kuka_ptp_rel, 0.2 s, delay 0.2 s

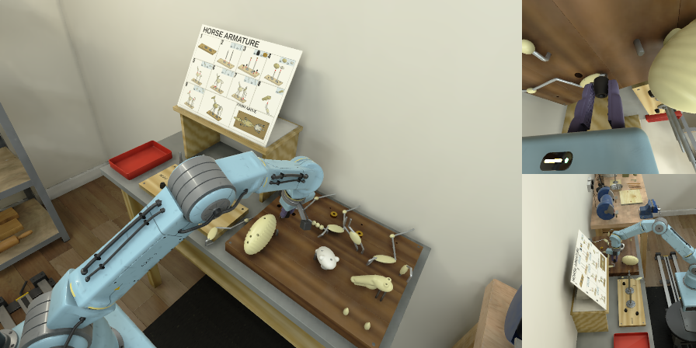R joints 30 44 21 76 -19 72 -108, 649 -143 52, 8 25 -97, -96 29 -1, 21. Torso joints 462. Base. Camera 65 -464 714, 64 46 -61, 62 -78 6

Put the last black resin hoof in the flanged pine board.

PTP_REL {A1 -2.55, A2 -5.57, A3 -0.57, A4 8.15, A5 3.38, A6 -5.70, A7 9.24}
GRIP(0.0)
